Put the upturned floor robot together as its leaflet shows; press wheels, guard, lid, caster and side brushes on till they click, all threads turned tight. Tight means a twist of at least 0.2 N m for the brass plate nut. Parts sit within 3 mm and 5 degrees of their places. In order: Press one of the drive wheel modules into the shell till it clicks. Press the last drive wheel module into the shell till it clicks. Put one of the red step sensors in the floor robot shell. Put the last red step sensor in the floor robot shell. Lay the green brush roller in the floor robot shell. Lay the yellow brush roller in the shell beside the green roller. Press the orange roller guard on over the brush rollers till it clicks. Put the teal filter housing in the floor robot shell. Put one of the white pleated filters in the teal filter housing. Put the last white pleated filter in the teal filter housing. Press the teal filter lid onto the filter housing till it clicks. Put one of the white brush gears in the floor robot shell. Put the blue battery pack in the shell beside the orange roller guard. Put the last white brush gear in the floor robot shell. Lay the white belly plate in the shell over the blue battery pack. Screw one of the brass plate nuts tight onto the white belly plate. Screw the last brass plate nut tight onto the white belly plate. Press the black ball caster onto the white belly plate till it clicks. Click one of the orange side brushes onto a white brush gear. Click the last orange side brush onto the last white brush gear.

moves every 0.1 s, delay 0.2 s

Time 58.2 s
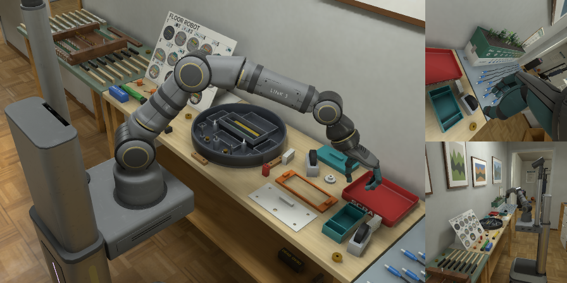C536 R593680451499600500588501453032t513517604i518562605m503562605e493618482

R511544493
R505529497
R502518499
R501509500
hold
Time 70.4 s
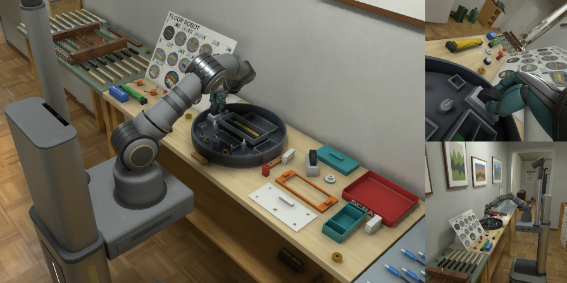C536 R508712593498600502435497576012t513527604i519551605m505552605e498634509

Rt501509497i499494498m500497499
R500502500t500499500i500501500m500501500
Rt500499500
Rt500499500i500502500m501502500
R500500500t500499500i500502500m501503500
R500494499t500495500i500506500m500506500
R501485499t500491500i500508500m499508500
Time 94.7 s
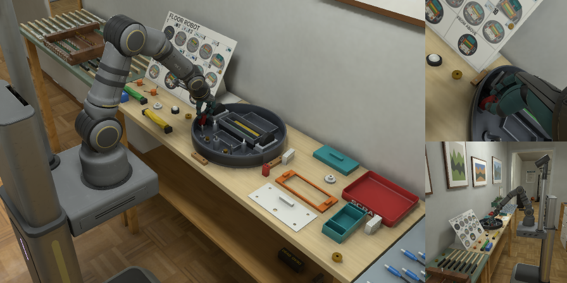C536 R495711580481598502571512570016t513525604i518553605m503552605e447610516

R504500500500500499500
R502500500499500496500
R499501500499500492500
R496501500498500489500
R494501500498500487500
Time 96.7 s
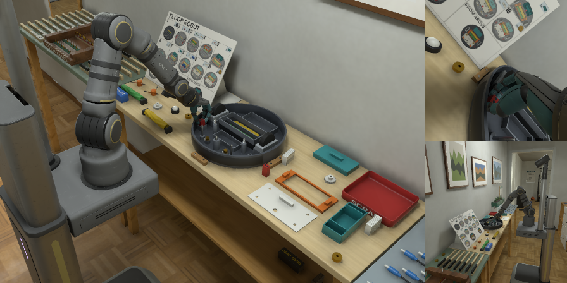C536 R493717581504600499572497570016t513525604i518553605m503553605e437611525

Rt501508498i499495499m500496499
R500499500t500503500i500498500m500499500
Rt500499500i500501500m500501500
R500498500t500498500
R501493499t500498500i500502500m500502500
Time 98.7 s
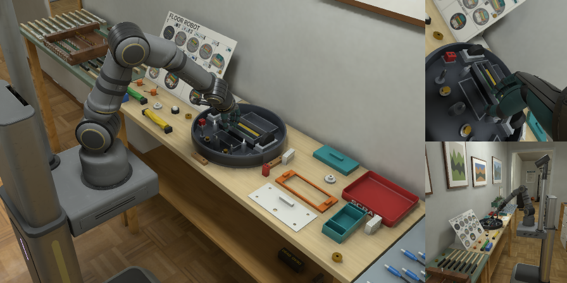C536 R520705551502600499551500586025t513520604i518558605m503558605e452609499

R555502437500485501500
R546505446500487501500
R535507458500490501500
R521508473
R511508486
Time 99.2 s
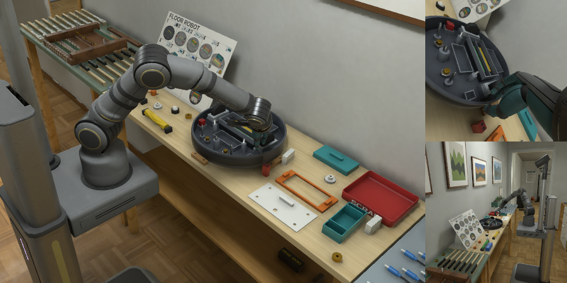C536 R541706527500600500532500595025t513520604i518558605m503558605e467619490

hold
hold
hold
hold
hold
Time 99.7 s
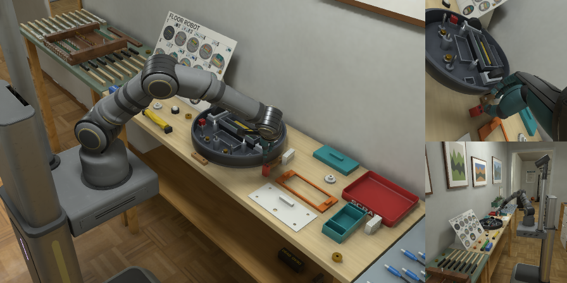C536 R545708522500600500529500596025t513520604i518558605m503558605e472624487

hold
R500500501
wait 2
R500501501500503500500t500497500i500504500m500503500
R500501500500508500500
R500502500500517500500t500497500
R500502499500526500500
R501503499500533500500
R501504499500538500500
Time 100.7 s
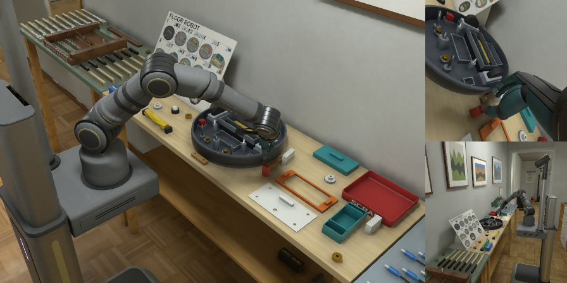C536 R545708523500600500536500593031t513518604i518561605m503561605e471623487

R501504498500541500500
R500504498500542500500
R500504498499542500500
R500504498499541500500
R501504499499541500500
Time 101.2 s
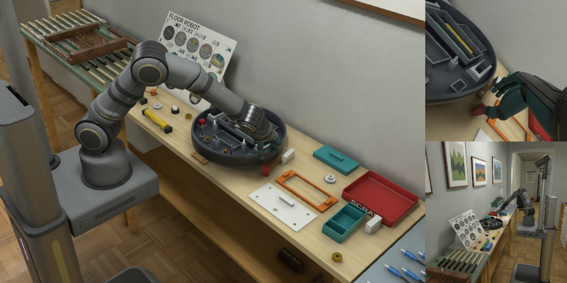C536 R545710522499600500576500565032t513517604i518562605m503561605e465617492

R501504499500540499500
R501504499500540499500
R501503499500540499500
R502502499499540499500
R503500499498541499500
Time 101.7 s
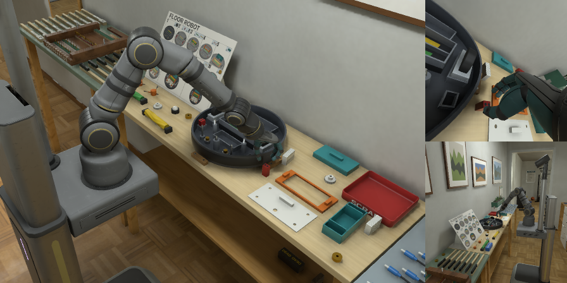C536 R545712521499600500599501515032t513517604i518562605m503561605e460615509

R503499499498541499500
R503499500498542498500
R502500501498541498500
R502503501498541499500
R501509500499534499500
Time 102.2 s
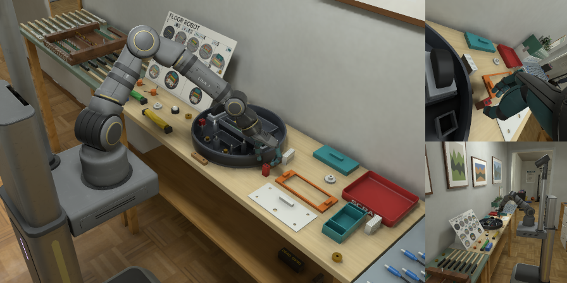C536 R545714520499600501592502461032t513517604i518562605m503561605e454627539

R501516499499525500500
R500518499499514500500
R500515499
R500509500
R500504500500501500500
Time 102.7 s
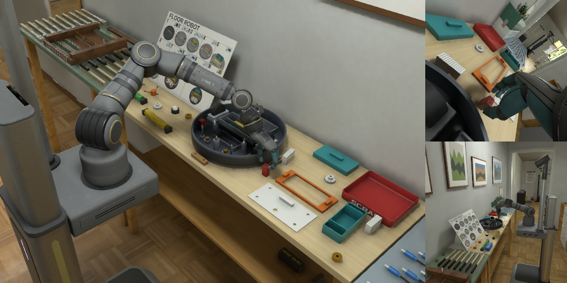C536 R546718520500600500568500426032t513517604i518562605m503561605e453645552

hold
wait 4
R501500499
hold
hold
hold
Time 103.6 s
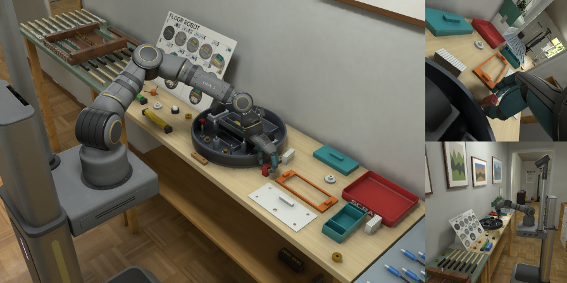C536 R546720520500600500566500425032t513517604i518562605m503561605e454647553

R500500498t500502500i500499500m500499500
R501501497t500505500i500495500m500496500
Rt500505500
Rt500505500i500495500m500496500
Rt500504500i500495500m500496500
Rt500504500i500495500m500496500
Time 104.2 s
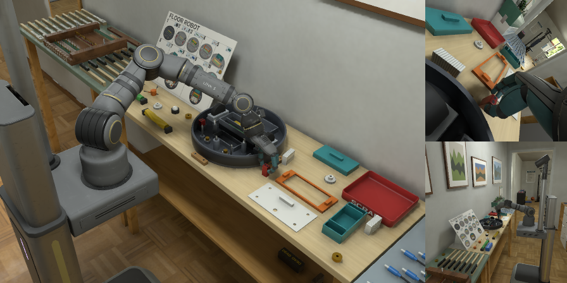C536 R546720520500600500566500425024t513521604i518557605m503558605e454647553

Ri500495500m500496500
Rt500499500i499500500m500495500
Rt500503499i500498499m500500499
Rt500508498i500496498m500500499
R500499500t501512497i500493498m500499499
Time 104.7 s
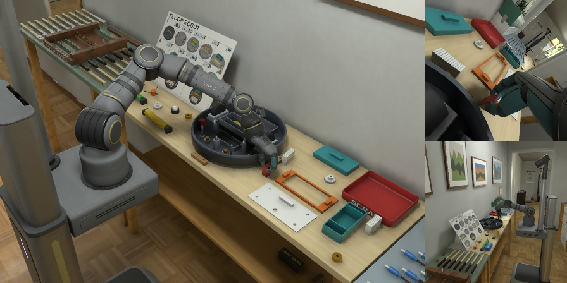C536 R546720520500600500566500425018t513523605i518554606m503553605e454647553

R500494499
R500487499500499500500m500497499
R500473500500498500500m500496499e493488498
R499461502500494500500e488481497
R495458506498484500500e481471494
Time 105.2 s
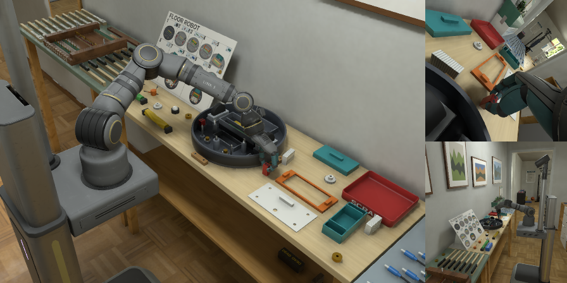C536 R546718519500600500566500425016t513525604i518553605m503554605e454646552

R491462511496472501500
R489475514494463502500
R487487516493458502500
R487495517493456503500
R487499517493455504500
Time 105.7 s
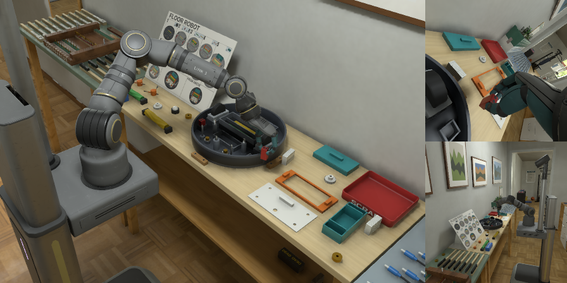C536 R543704523500600495585498448016t513525604i518553605m503554605e447635549

R487500517493455505500
R487500517494455506500
R487499518494455506500
R487498518494456506500
R488499517494457507500
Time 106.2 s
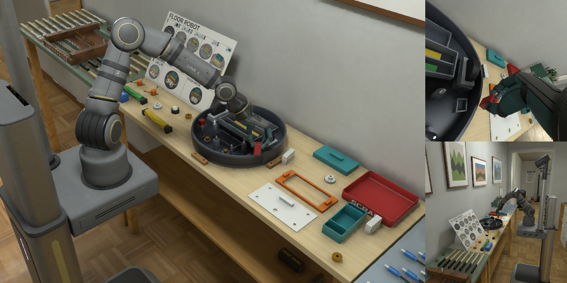C536 R538705529499599486600502506016t513525604i518553605m503554605e445618534

R489503516494461507500
R492510512496469506500
R494516509497479504500
R497516505499488503500
R499513502
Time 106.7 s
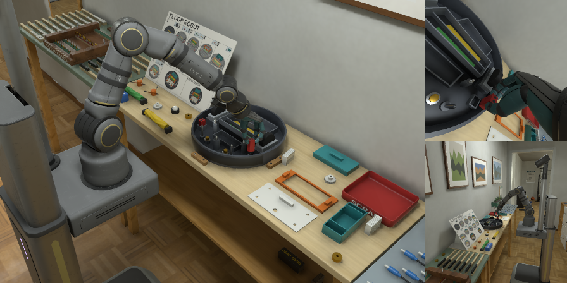C536 R533706535500597477583512554016t513525604i518553605m503554605e450612518

hold
R500504500
hold
hold
hold
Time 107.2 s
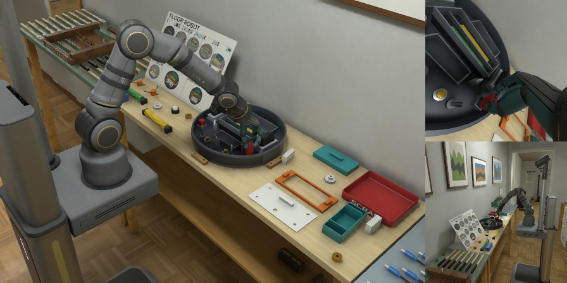C536 R533710536500597477579514560016t513525604i518553605m503554605e453613516

hold
R500501500501500498500
R500503500501500497500
R500505500501500496500
R499506500
R500505500500500499500
R500503500
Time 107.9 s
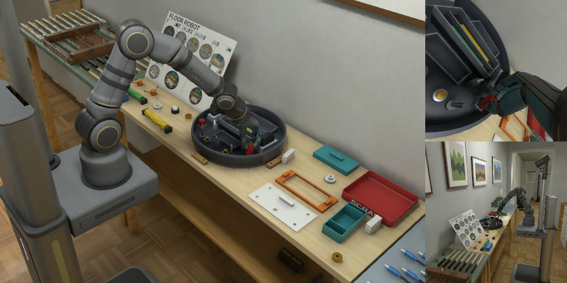C536 R533711536502597478579512560016t513525604i518553605m503554605e453613515

R500501502
R500500504501500500500
R500500502504500500500
R501500499508500500500
R501501495511500500500
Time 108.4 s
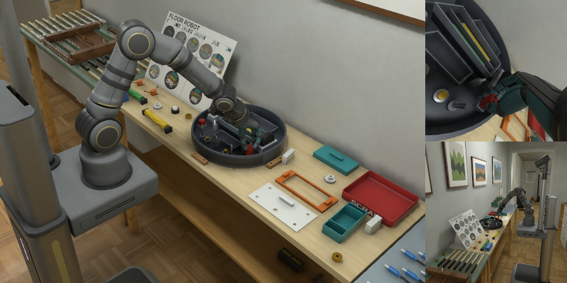C536 R533712536503597478579511560016t513525604i518553605m503554605e454613515

R500501493514500500500
R500501493515500500500
R501500493515500500500e509502461
R501501494
R501502496506500499500
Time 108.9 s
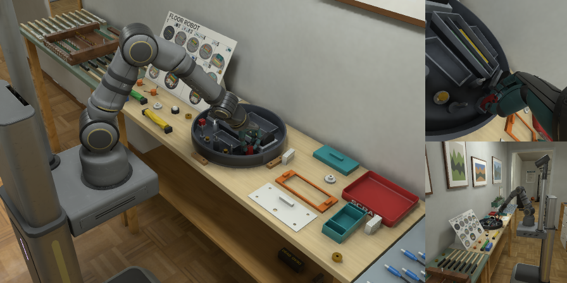C536 R533713535503600491579503561016t513525604i518553605m503554605e457612504

R501505498
R500506499
R500507499
R500507500
R500507500
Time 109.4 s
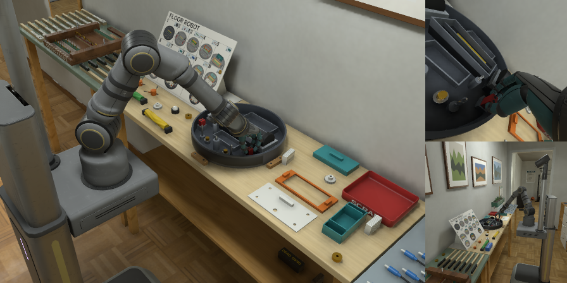C536 R533714534504600501579496561016t513525604i518553605m503554605e460613496

R501507500
hold
R500503500
hold
hold
